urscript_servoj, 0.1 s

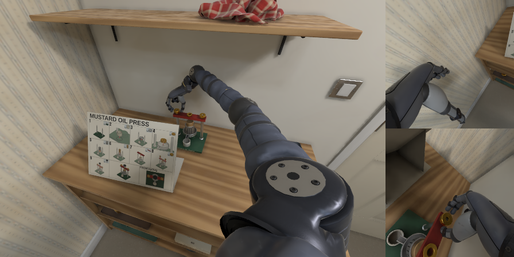R joints 66 52 -47 42 91 -70 -52, 645 -515 193, 0 1 -100, 86 52 0, 37, tips 14 20 124, 24 73 125, 6 73 125, -10 41 66, -21 40 59. L joints 89 51 -55 105 68 -98 45, 556 253 428, 0 0 -100, -100 0 0, 96, tips 15 12 123, 21 -106 124, 4 -106 125, -13 -107 122, -28 -104 102. Torso joints 798. Base. Head -47 41. Camera 108 -62 667, 51 -55 -66, -73 -68 0
servoj([1.1567, 0.9048, -0.8174, 0.7257, 1.5897, -1.2286, -0.9053]) # right
rq_move(156) # right
set_thumb([0.014, 0.020, 0.124]) # right
set_index([0.024, 0.073, 0.125]) # right
set_middle([0.006, 0.073, 0.125]) # right
set_ring([-0.010, 0.041, 0.066]) # right
set_little([-0.021, 0.040, 0.059]) # right
servoj([1.5458, 0.8956, -0.9670, 1.8318, 1.1938, -1.7146, 0.7843]) # left
rq_move(0) # left
set_thumb([0.015, 0.012, 0.123]) # left
set_index([0.021, -0.106, 0.124]) # left
set_middle([0.004, -0.106, 0.125]) # left
set_ring([-0.013, -0.107, 0.122]) # left
set_little([-0.028, -0.104, 0.102]) # left
set_torso([0.798])
set_base([0.000, 0.000, 0.0000])
set_head([-0.8211, 0.7160])

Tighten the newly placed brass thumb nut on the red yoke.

servoj([1.2172, 0.8446, -0.8104, 0.5714, 1.6092, -1.3205, -1.1114]) # right
rq_move(155) # right
set_little([-0.021, 0.039, 0.059]) # right
servoj([1.5470, 0.8958, -0.9664, 1.8350, 1.1950, -1.7169, 0.7867]) # left
set_base([0.000, 0.000, 0.0002])
set_head([-0.8187, 0.7154])
